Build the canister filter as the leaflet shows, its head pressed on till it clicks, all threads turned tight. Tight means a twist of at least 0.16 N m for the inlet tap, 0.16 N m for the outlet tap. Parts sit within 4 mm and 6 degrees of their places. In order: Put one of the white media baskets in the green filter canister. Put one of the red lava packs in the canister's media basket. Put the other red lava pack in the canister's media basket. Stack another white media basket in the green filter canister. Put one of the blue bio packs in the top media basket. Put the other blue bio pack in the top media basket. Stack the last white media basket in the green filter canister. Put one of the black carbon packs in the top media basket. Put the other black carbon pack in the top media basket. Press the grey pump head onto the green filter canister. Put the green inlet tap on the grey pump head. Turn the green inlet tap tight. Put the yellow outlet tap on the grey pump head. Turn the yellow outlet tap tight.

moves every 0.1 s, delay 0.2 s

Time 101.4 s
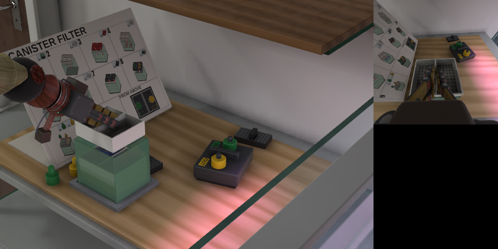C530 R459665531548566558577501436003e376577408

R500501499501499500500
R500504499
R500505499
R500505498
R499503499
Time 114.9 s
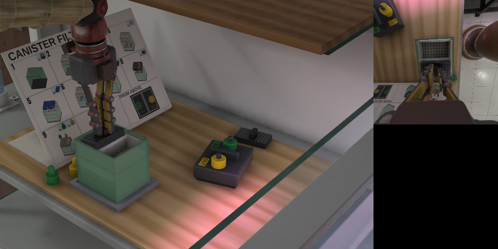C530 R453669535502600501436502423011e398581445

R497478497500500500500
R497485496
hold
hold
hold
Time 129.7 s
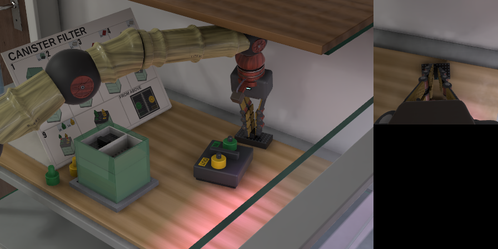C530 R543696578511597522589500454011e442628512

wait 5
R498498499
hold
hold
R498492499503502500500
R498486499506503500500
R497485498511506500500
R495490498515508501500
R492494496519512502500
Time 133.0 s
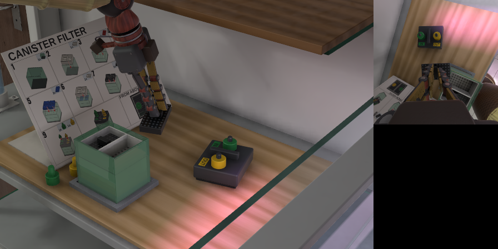C530 R479660537524597508466516407011e374575476

R467499472489522502500
R474503478492518501500
R483505484494512501500
R491505491496506501500
R497501496
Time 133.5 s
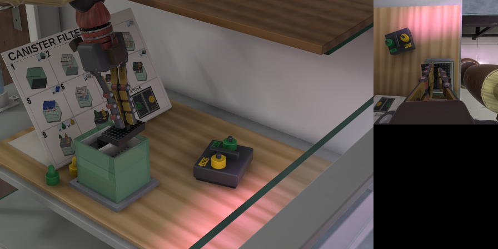C530 R464661526520597486437502422011e367574473

hold
hold
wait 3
R501499499
hold
hold
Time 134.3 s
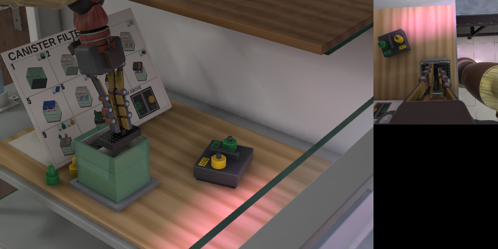C530 R463662525520597484436500423011e368574474

hold
R501502499
R501507500501501500500
R501511500
R500511499
R500510499
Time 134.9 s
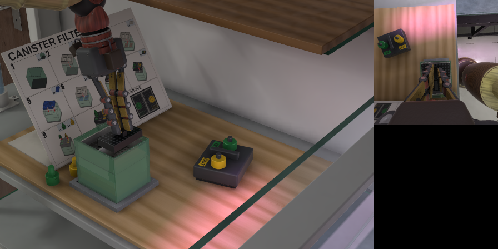C530 R464664525519597484435500424011e369574474

R499510498
R500512499
R500513499
R500513499
R499511499
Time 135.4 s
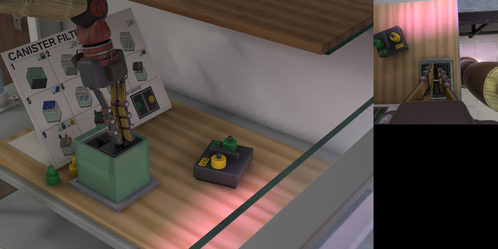C530 R464671526519597484435500424011e370575475

R499507498
R500503498
R500500499
hold
R500500499500500500500
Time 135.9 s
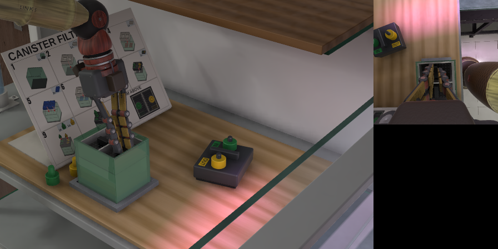C530 R464675525519597484435500424011e371575476

hold
hold
R500500499501500500516
hold
hold
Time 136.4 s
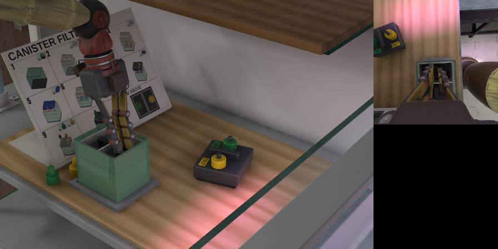C530 R464675525519597483435499424011e371575476

hold
hold
hold
hold
hold
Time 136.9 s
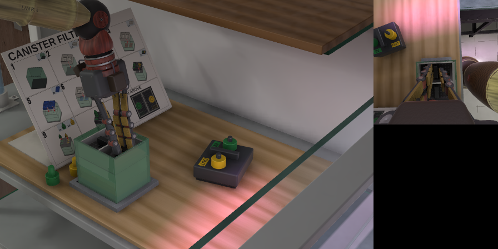C530 R464675526519597484435500424026e371575476

hold
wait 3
R499487499500500500540
R500476499500500499540
R505468501502503498540
R511472502504507496540
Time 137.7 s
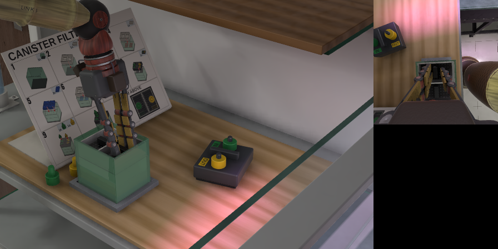C530 R464673526519597484435500424027e370575475

R522480506508513494540
R531489509512518492540
R535494511515521491540
R536495511516521491540
R535496511516521491540
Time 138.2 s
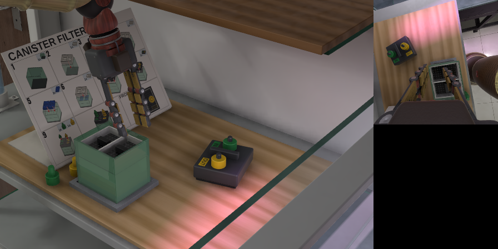C530 R474663529525596492422515439051e372575476

R535498510517521491540
R534501510518521491540
R533504509519520492540
R533508509520519493539
R533510507520519493500
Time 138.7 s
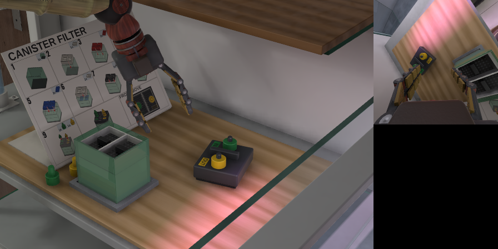C530 R492663535539592507411540479096e377576477

R532512507520519493500
R531513507521518493500
R530513507521516494500
R528512505520515495500
R522509504516512496500
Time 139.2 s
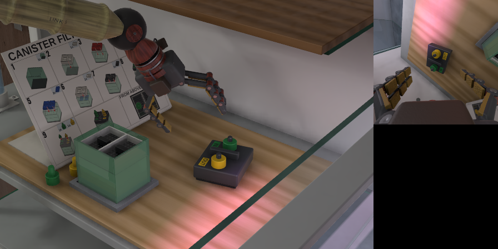C530 R508669539553582522416549523130e383579478

R515506502512508497500
R507502501506504498500
hold
hold
R499499499
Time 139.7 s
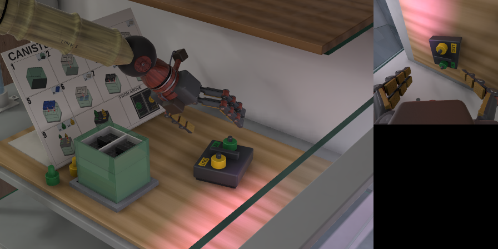C530 R517673541561574529423545546130e387581479

hold
hold
R501507500500499506500
R503515500498499512500
R506525501496498518500
R506529502496498522500
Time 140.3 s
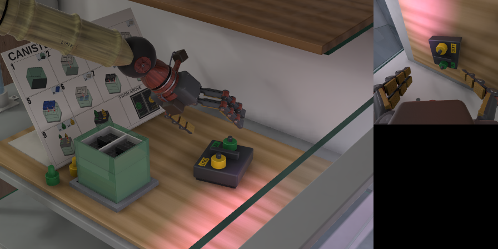C530 R517675541557577529421542545130e391582481

R505530502496497523500
R505527501496497521500
R504518502495498518500
R504509502495499516500
R503507502495499513500
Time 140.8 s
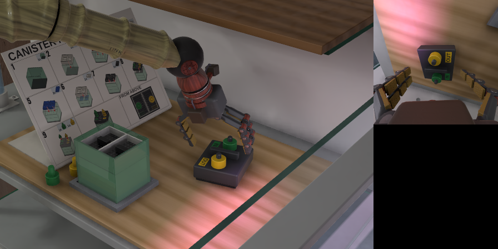C530 R520690542524594525409513540130e412592488

R502511501496499509500
R500514501497500505500
R500512500499500501500
R499508500
R499505500500500499460
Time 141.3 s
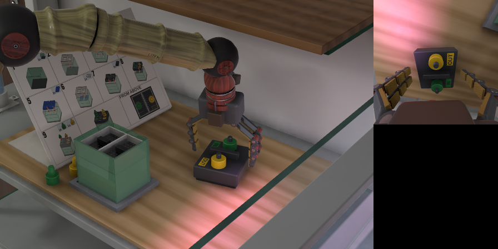C530 R522696543507598518408500539130e422599492

R499501500500500500460
R499500500500500500460
hold
R499498499500500499460
R499498499500500500460
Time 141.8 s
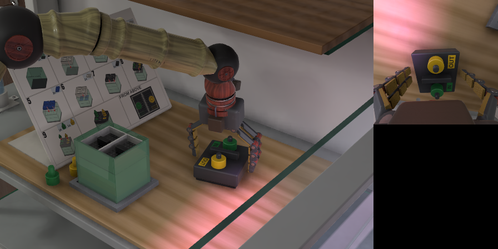C530 R522698543508598518408500538126e423599492

R498498500500500500460
R499499500500500500460
R499499500500500500490
R499499500500500500490
R499500500500500500490
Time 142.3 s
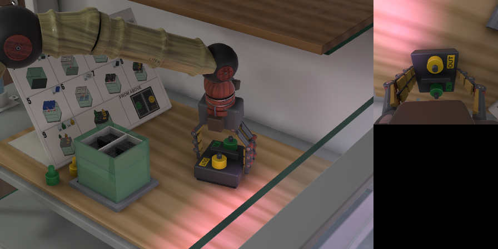C530 R522698543508598518408500538108e422599492

hold
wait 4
R495489498501498499500
R489479496502494498500
R477468494504488495500
R466462491505483494500
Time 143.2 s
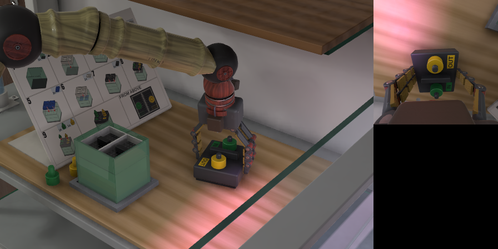C530 R520696542508598519406501535108e420597491

R460460491504479494500
R462459493501478496500
R465458497498477499500
R466457499495477500500
R465457497494477501500
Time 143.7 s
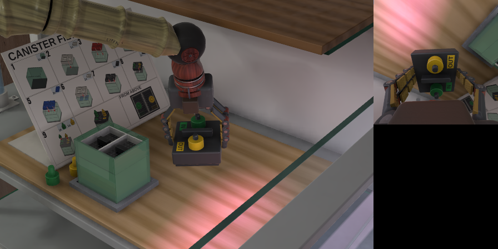C530 R503678539508596526400508501108e402585483

R461461495495476502500
R457469492496475502500
R455478489496474502500
R452487486497475502500
R452492484498475503500
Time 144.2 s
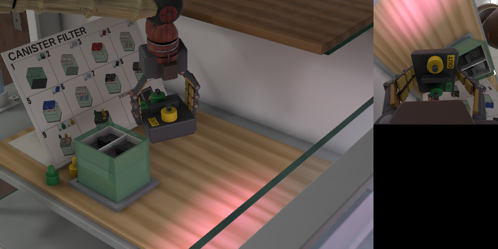C530 R483662536497598519409505459108e389579480

R453497484499476503500
R456500485499477503500
R466504489499482503500
R478507493499488502500
R490505496
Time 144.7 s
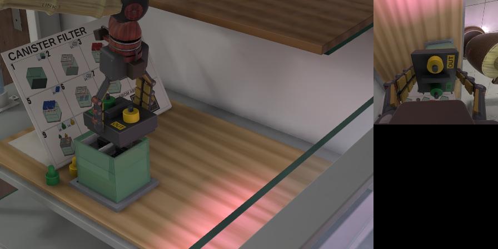C530 R461662530487598514432502426108e376576475

hold
hold
hold
hold
R500499500
R501502501500500501500
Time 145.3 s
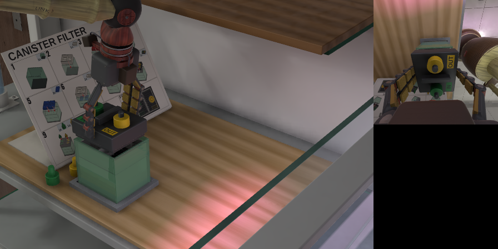C530 R458664529485598513436500423108e376576474

R501505500
R500506499
R499505499
R499504499
R500504499
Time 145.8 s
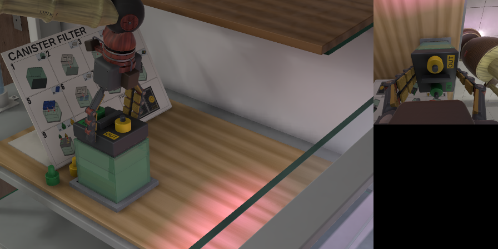C530 R459667529484598513436500423108e377576475

R500506499
R500509499
R500511499
R500512499500500500500
R500513499
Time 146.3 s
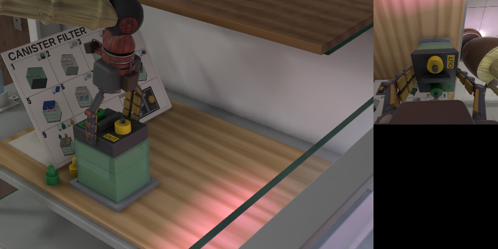C530 R459668529485598513436500423108e378576476

hold
hold
R499508499
R499503499
R499498499
R499494499
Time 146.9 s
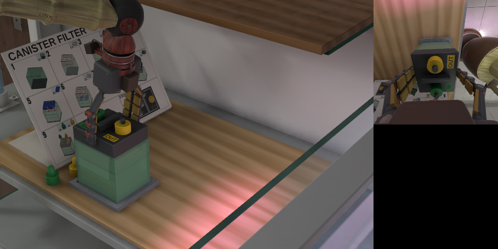C530 R459668529485598513436500423108e378576476

R499493499
hold
hold
R498496498
hold
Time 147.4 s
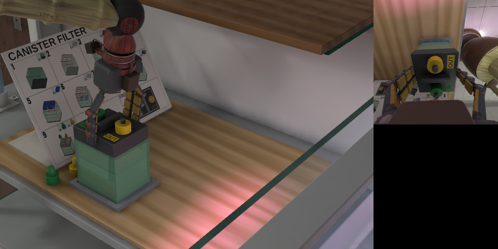C530 R459668529484598513436500423108e377576475

hold
hold
R499497499
hold
hold
hold
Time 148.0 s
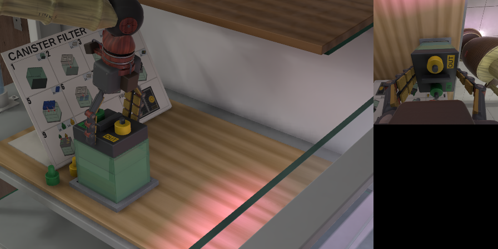C530 R459668529485598513436500423108e377576475

hold
hold
R499497499
hold
hold
R499499499500500500519
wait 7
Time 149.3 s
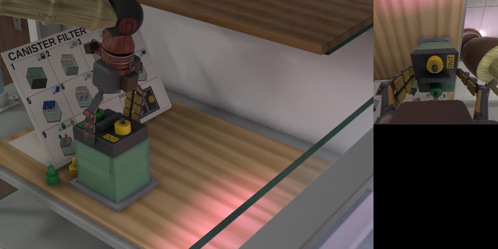C530 R459668529485598513436500423122e377576475

hold
hold
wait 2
R500483499500500500460
R499469500501499499460
R496462501502494497460
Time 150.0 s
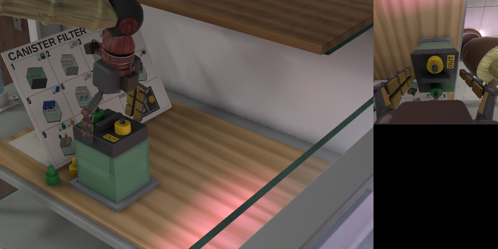C530 R459667529484598513436500423127e377576475

R492468501504488495500
R489477501506482492460
R486484501507477489460
R483490500507475488460
R481492500506475488460
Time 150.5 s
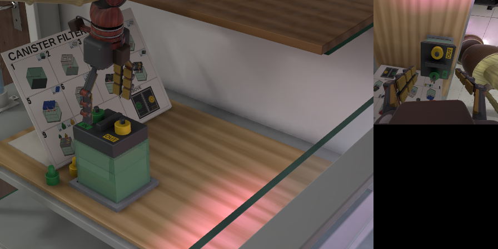C530 R455653530492598518456512411099e367574470

R481496498505475488460
R480499497504475487467
R479502495503475487500
R478505494503475487500
R478507494502475486500
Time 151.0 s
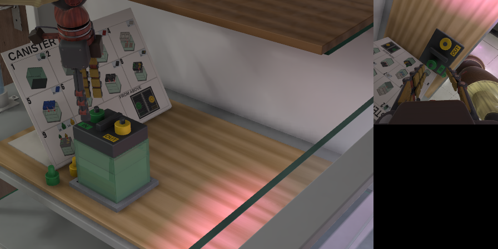C530 R445652530504597525503525403053e351574462

R479509495501475486500
R480511495500475486500
R481514495499475486500
R481515496498475485500
R481516497498475485500
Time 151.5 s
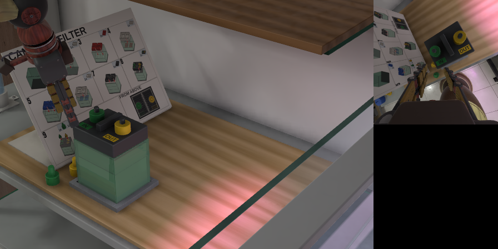C530 R435658528516594530550519415048e336577452

R482518497498476485500
R483519497497476485500
R483520497496476484500
R483521498496476484500
R483522498496476484500
